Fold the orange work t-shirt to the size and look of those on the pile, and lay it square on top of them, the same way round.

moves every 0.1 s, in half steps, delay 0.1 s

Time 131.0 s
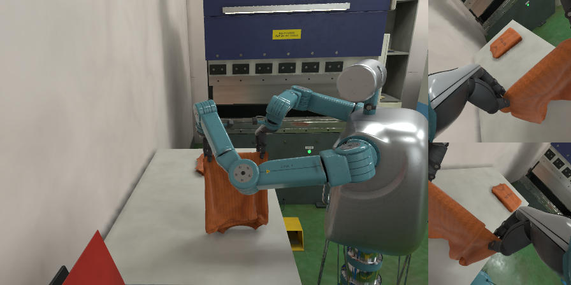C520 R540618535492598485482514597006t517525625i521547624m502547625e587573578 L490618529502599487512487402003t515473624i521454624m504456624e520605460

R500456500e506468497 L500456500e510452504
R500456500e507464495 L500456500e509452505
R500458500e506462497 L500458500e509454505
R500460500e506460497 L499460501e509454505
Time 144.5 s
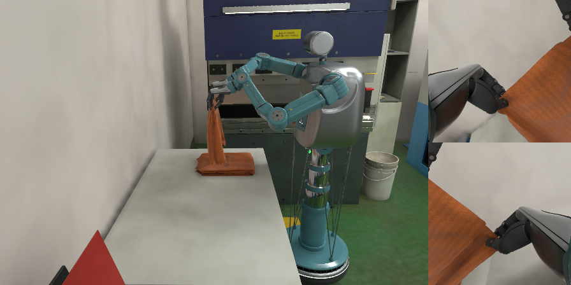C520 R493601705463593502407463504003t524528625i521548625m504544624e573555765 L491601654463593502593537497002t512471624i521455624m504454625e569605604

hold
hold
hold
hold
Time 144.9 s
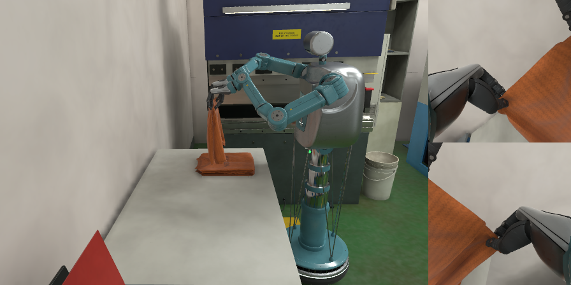C520 R493601704463593502407463504003t524528625i521548625m504544624e573555765 L491601654463593502593537497002t512471624i521455624m504454625e569605604

hold
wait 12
R493500505500500503500 L493500507500500503500
R486500512500500506500 L486500515
R481502518500500506500 L482500519499500504500
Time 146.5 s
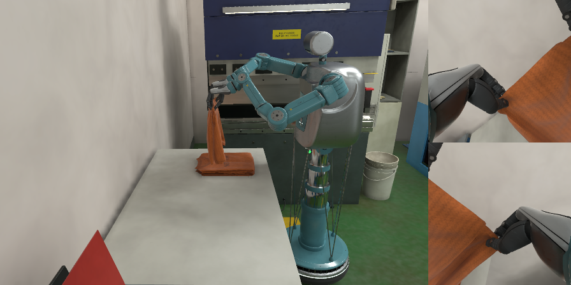C520 R492601705462593502408462504003t524528625i521548625m504544624e573555765 L490601655462592502592538497002t512471624i521455624m504454625e569605605

R478502518500500506500 L478500521500500506500
R477500519499500507500 L477500519502500507500
R474500522500500508500 L475500521500500508500
R473500524500500508500 L471502522500500508500
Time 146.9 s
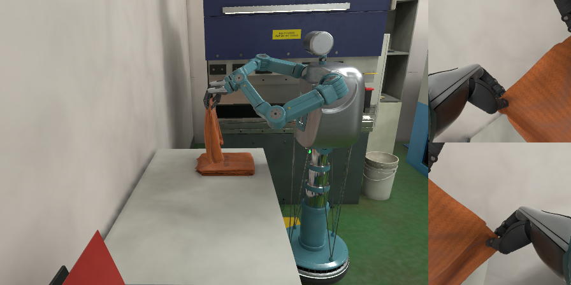C520 R487601709458591501409458504003t524528625i521548625m504544624e573557767 L485601659458591502591542497003t512472624i521454624m504454625e568604609

R470502524500500508500 L468502523500500508500
R468502523500500508500 L468502523502500510500
R468502520502500510500 L468502520502500510500
R467502518500500511500e497508497 L468502520500500508500
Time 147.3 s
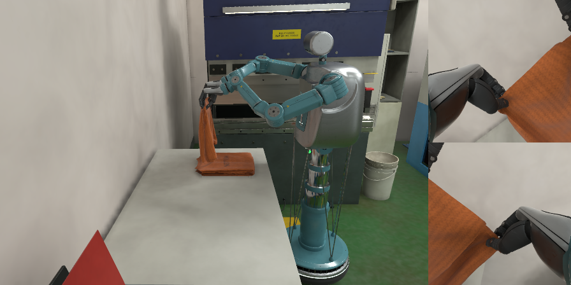C520 R480601714452588502412452504003t524528625i521548625m504544624e572560767 L478601664452588502588548497003t512471624i521454624m504454625e567602614

R465502517500500511500 L467502518499500510500
R465500517502500510500 L465502517500500511500
R464504516500500508500 L464502513500500511500
R464504513499500510500 L464504513502500510500
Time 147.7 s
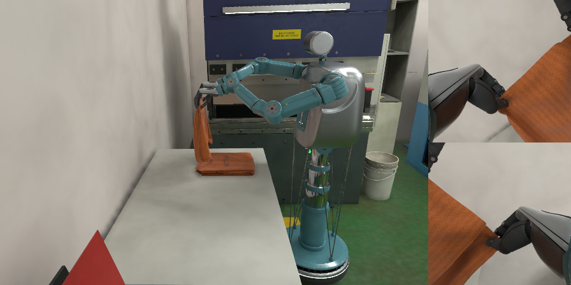C520 R472602718446584503416446503003t524528625i521548625m504544624e571563765 L470602668446584502584554497003t512471624i521454624m504454625e566600619

R465506511500500511500 L465506511502500510500
R466508510500500511500 L467508513500502511500e493480513
R466510510502500510500 L468510508499500510500e492474509
R468512508500500508500 L468512506500500508500e492474512
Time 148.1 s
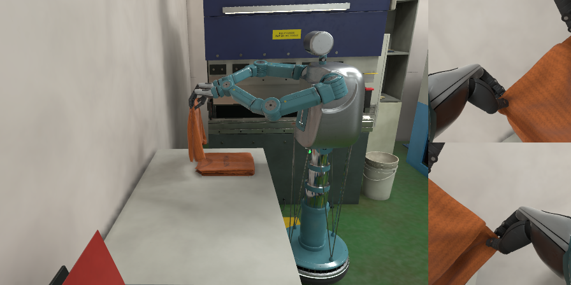C520 R463603720440580503420440503003t524528625i521549625m504544624e569567762 L461603670440580502580560497002t512471624i521454624m504454625e565595622

R470514505500500508500 L469514507503500508500e495476517
R473514505500500508500 L472512507500500508500e498474520
R475510504500500508500 L475512504500500508500e498474523
R478510504500500508500 L478512504502500507500e500478527
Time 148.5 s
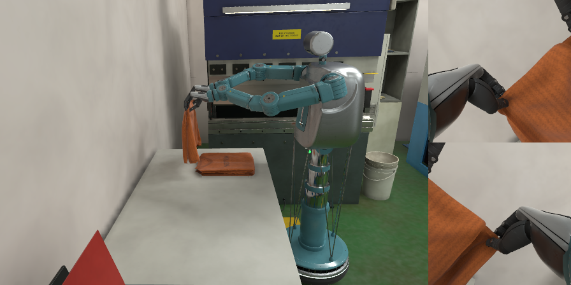C520 R457606722435576503424435503003t524529625i521549625m504544624e568572758 L455606671435576502576565497002t512471624i521454624m504454625e564590627

R480508501 L482508502502500504500e501482528
R487506502500500503500 L490504502500500503500e502490518
hold
R501500501
